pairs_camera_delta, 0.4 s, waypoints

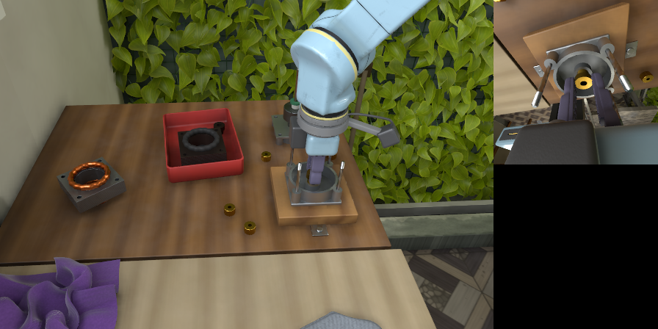R 104 14 621, 0 78 63, -1 -63 78, 19. Camera 463, 1 -77 -63

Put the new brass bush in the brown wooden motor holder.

position x=-1 y=+0 z=+4 rotation rx=+0.0 ry=-0.2 rz=+0.1 grip=-19
